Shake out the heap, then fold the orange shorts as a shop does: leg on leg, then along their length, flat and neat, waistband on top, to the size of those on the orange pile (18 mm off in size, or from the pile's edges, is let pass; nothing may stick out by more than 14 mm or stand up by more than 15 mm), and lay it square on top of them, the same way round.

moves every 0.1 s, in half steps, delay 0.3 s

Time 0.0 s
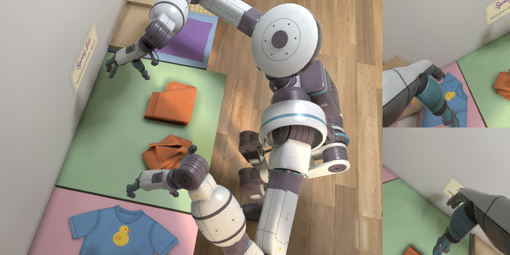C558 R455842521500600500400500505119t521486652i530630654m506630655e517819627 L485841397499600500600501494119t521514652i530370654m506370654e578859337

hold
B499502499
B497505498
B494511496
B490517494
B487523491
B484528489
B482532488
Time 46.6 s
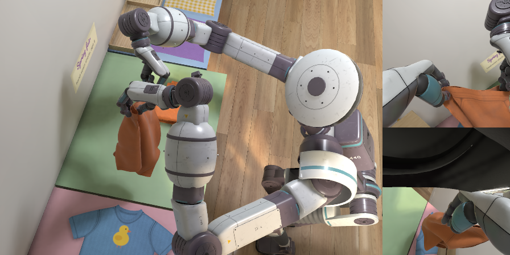C558 R478811475473579445590500456000t511563646i528553648m509556579e541829565 L468778437465594498590534474000t522447651i532430655m506433653e518807341

Rt510482507i497518506m500499509
Rt510480508i496520507m500499507
Rt513478508i495523507m500500504
Rt518479507i495524506m500499506
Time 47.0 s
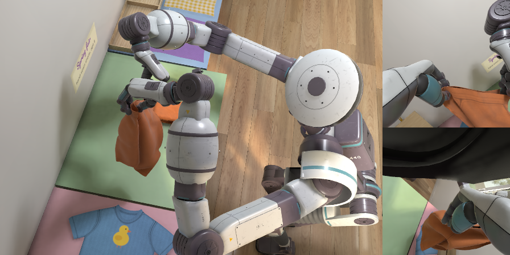C558 R478813473473579445590500456000t510562646i527554649m509555582e540830564 L468776438464593496590534474000t522447651i532430655m506433653e519803341

Rt513485502i498512501m500499506
Rt509489501i500501499
Rt506493500i500496499
Rt505495500i501497499
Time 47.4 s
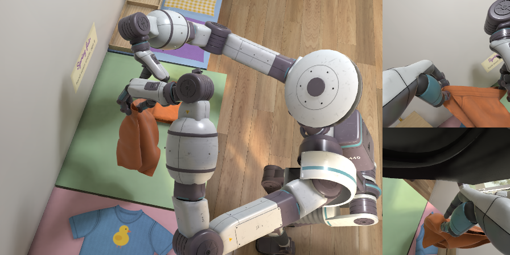C558 R477813473473579445590500456004t521541654i523577656m509555589e540830564 L468777438464593496590534474000t522447651i532430655m506433653e519803342

Rt504496500i500500499
Rt503497500i500503500
Rt503496500i499504500
R503498505t502496500i499504501
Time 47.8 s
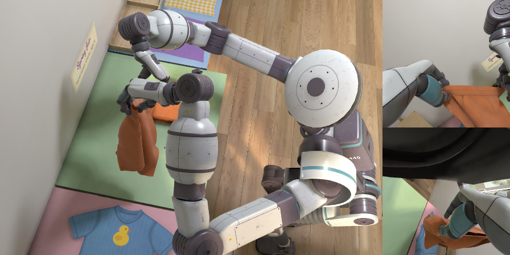C558 R477812473473579445590500456013t524532654i523577655m509554593e540830564 L468777438464593496590534473000t522447651i532430655m506433653e519803342

R510474522t502495500i499505500
R518448538t502497500i500503500
R517444543500504496500t502496500i500504500e514468520
R514458535501510493500t502498500
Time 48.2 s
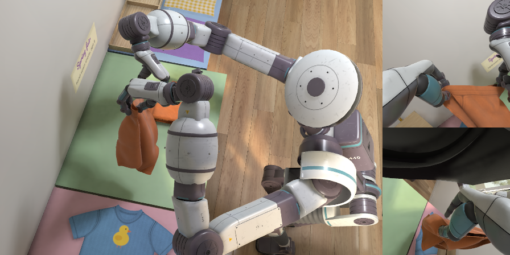C558 R478812474473579445590500456018t523529654i523581655m509554593e540830564 L468777438464593496590534473000t522447651i532430655m506433653e519803342

R506472528500516487500t501497500i499503500
R500482524501520482500
R497484523502522479500t502497500i499502500
R497484523502524479500i500502500
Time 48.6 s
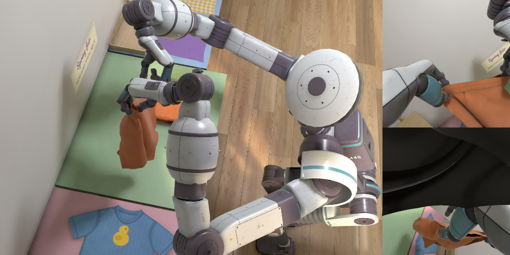C558 R481803481473579446588498453022t523527653i523585655m509554593e542824568 L468776438464593496590534474000t522447651i532430655m506433653e519803341

R498484525502524481500t505495500i500502500
R498486525502526481500
R497488523502526479500t509491501i500502500e517488523
R497490523502526479500t510488502
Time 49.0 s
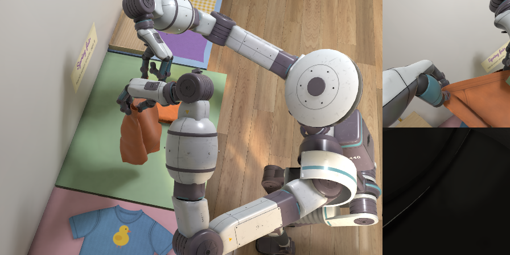C558 R481798485476584451579487440021t518530652i522588655m509554593e544822570 L468777438464593496590534473000t523447651i532430655m506433653e519803342

R498492525502526479500t512485503i500502500 Li496520491
R497492526502526479500t513484503 Lt502478490
R497494526502526479500t514479503i499502500
R497494526502526479500t516477503i499500500 Li499522491
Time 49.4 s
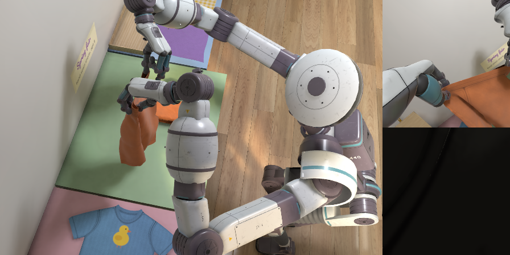C558 R481795489480587455566479428018t516534651i522590655m509554593e546820573 L468777439464593496590534473000t523446651i533430655m506433653e519803342

R497496526502528479500t517472503i499502500
R495498527503528479500t517473503i500499500
R495500527503528479500t518467502i500503500e521488526
R495500527503528479500t519467502i500499499
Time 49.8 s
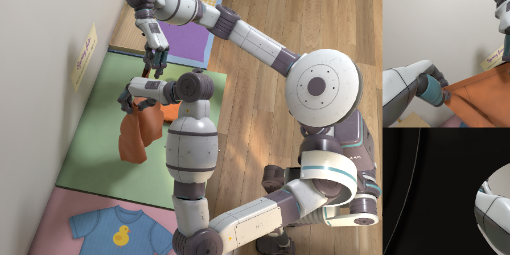C558 R481793491485590458552471419017t517535651i522591655m509554593e548818576 L468777439464593496590534473000t525447651i529427655m506434652e519803342

R497498528503528479500t519460501i499502499
R497500528503530479500t519460502i500498500
R497500526502530479500t517457499i500503500 Li499524490
R497502521502528479500t514459498 Lt494478490
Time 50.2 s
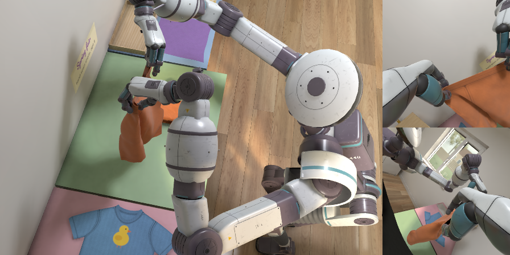C558 R480792493491592462534467412015t520538651i522592655m509554593e550816578 L468778440464593497590534472000t526446651i530427656m506435652e518803343

R497504521504526480500t510457496i500504500
R497504521504524480500t507458496i499504500
R498504519504524480500t505458495i499505500
R499504518504524480500t496482499i500497500e523490522
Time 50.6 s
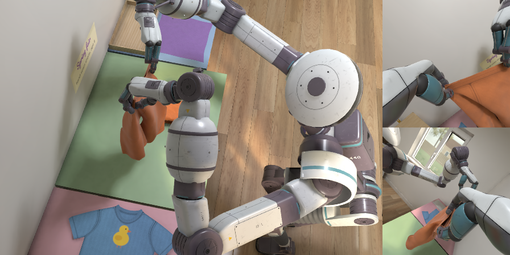C558 R480791495496593463515464408027t529526653i522594654m509554593e553815581 L468777440464593497590534472000t534446651i531427656m507439650e518803342

R500504520502526481500t494497499i501491499m500500497e528492527
R500504520498530481500t495508498i502480497m500499496e529498530
R500506515496532482500t499508498i503477496m500499496e533504533
R500506513494532483500t500501500i502483497m500500497
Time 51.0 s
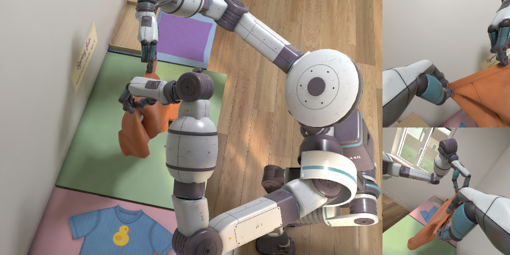C558 R479791496504593464493464407029t526526653i522597655m509554593e555814584 L468777440464593497590534472000t537445650i531427656m507439650e518803342

R500504509495532485500t500491502i500498500m500501499
R499502507495532485500t499487503i498508502m500501503
R501502506492530484500t498480504i497517503m500500503
R502504508492532484500t498485504i498511503m500500503
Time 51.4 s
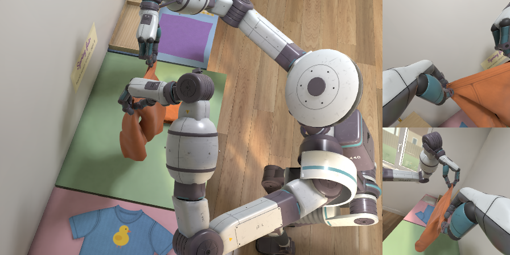C558 R479791498507591460469464412000t523543649i525574651m509554588e561814589 L468777438464593496590534473000t536445650i530427655m507439650e519803342

R502506508492532484500t497480504i498511502m500500503e538494531
R500504509493532485500i500501500
R500504509493532485500t495476502i500502499
R502504508495532485500t494479502i500496500
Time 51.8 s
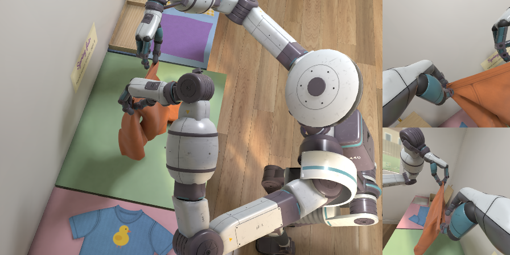C558 R480792498508588454447465423012t524539651i522590655m509554591e567814594 L468777438464593497590534473000t536445650i530427655m507439650e519803342

R502504510494530483500t493475501i500501500
R502506510492530484500t492476501i500500501
R501508511493532485500t491472500i500504500
R502508510495532485500t490477500i500500499e536480521
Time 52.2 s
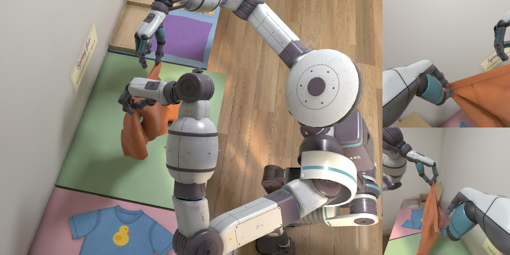C558 R479792498507585448428468438019t526532653i522590655m509554593e574813599 L468777439464593497590534473000t536445650i530427656m507439650e519803342

R502506510495530485500t488475499i499502500
R504508509495530485500t487478499i499500500
R502508508495530485500t487478497i500504500
R502508508495528485500t486481497
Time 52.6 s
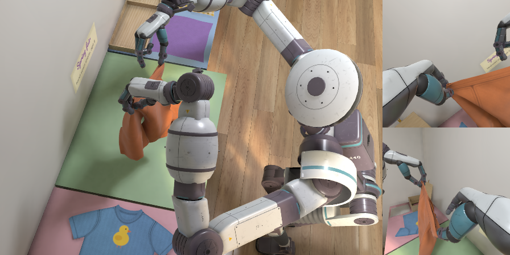C558 R479793499505581442413475458031t526522654i522592654m509554593e580810603 L468777439464593496590534473000t535445650i531427656m507439650e519803342

R503510507495528485500t486481497i500506500
R503508503495528485500t502499500i500509500
R503508501495530485500t508506502i500511500e518476505
R502506499493530485500t508508502e517472503
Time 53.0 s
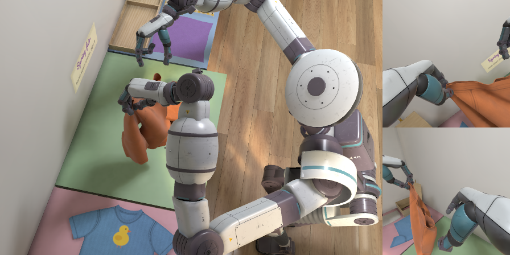C558 R480794500501578438404484478052t514502652i522596655m509554593e585807606 L468776438464593496590534473000t535445650i530427656m507439650e519803341

R504510498492530484500t505502501i500508500
R503510501493528485500t502498500i500507500
R501504502496520491500
R500502500
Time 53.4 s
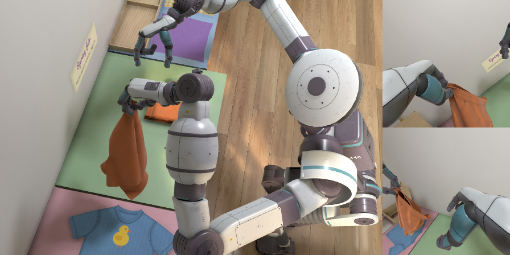C558 R480796500496575434400494500054t520506653i522607655m509554593e589803607 L468776438464593496590534474000t535445650i530427656m507439650e519803341

hold
hold
R500500500
hold
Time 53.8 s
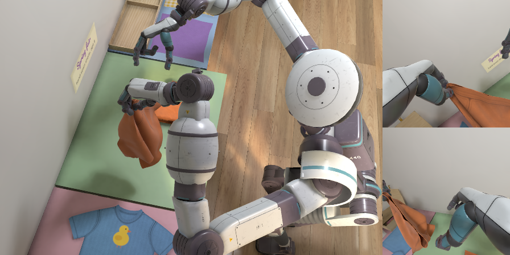C558 R480796500492574433401500512060t521504653i522613655m509554593e590801607 L468776438464593496590534474000t535445650i530427656m507439650e519803341

Rt500497500i501503500m500500504
Rt500493500i503508500m499504524
Rt500487500i506513500m497529550
Rt500487499i507512499m497558552
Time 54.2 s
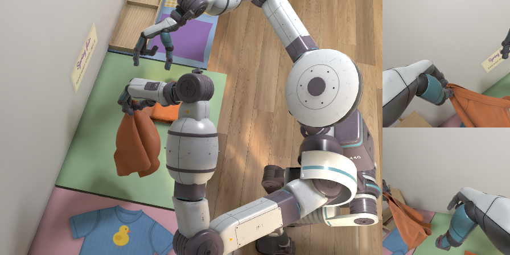C558 R480797500492574433401500511060t521503653i522613655m509554593e590801607 L468776438464593496590534474000t535445650i530427656m507439650e519803341

Rt500491499i505508499m499569533
hold
Rm500523501
Rm500507499
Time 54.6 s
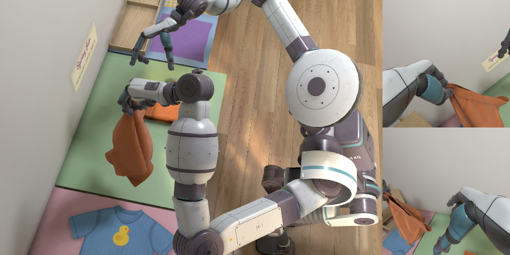C558 R480797500492574433401500511102t521489653i529628654m505595651e590801607 L468776438464593496590534474000t535445650i530427656m507439650e519803341

hold
hold
hold
hold
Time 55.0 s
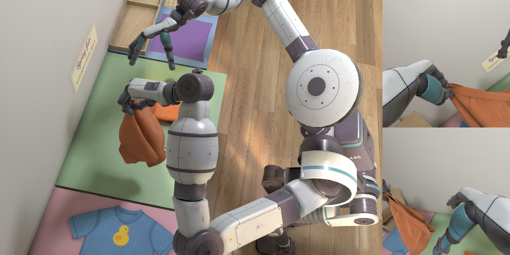C558 R480797500492574433401500511119t521487652i530628654m506630655e590801607 L468776438464593496590534474000t535445650i530427656m507439650e519803341

hold
hold
hold
hold
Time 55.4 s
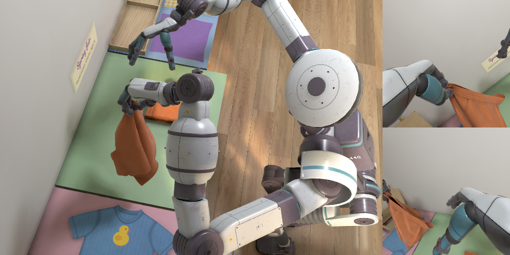C558 R480797500492574433401500511119t521487652i530628654m506630654e590801607 L468776438464593496590534474000t535445650i530427656m507439650e519803341

hold
hold
hold
hold
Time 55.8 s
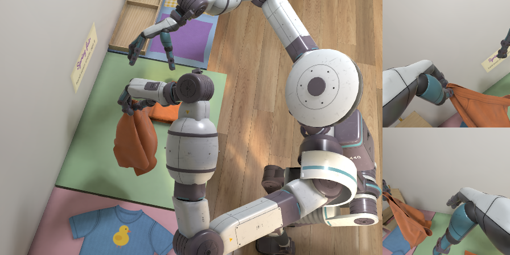C558 R480797500492574433401500511119t521487652i530628654m506630654e590801607 L468776438464593496590534474000t535445650i530427656m507439650e519803341

hold
hold
hold
hold
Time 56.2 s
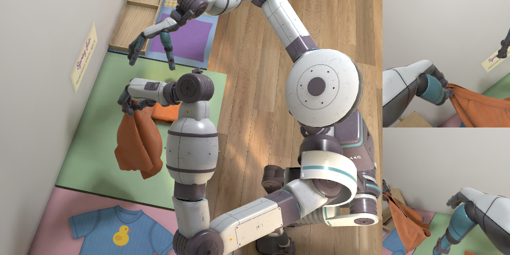C558 R480797500492574433401500511119t521487652i530628654m506630654e590801607 L468776438464593496590534474000t535445650i530427656m507439650e519803341

hold
hold
hold
hold
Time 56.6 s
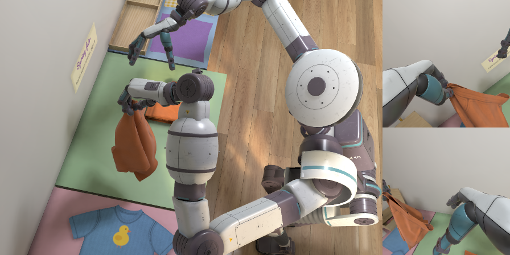C558 R480797500492574433401500511119t521487652i530628654m506630654e590801607 L468776438464593496590534474000t535445650i530427656m507439650e519803341

hold
hold
hold
hold
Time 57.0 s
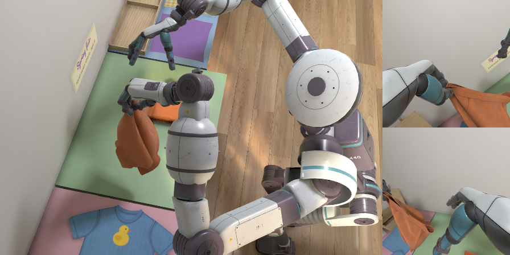C558 R480797500492574433401500511119t521487652i530628654m506630654e590801607 L468776438464593496590534474000t535445650i530427656m507439650e519803341

hold
hold
hold
hold
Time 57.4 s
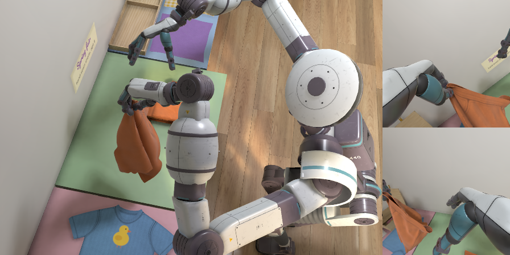C558 R480797500492574433401500511119t521487652i530628654m506630654e590801607 L468776438464593496590534474000t535445650i530427656m507439650e519803341

hold
hold
hold
hold
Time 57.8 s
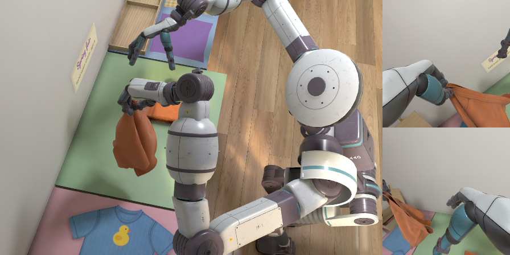C558 R480797500492574433401500511119t521487652i530628654m506630654e590801607 L468776438464593496590534474000t535445650i530427656m507439650e519803341

hold
hold
hold
hold
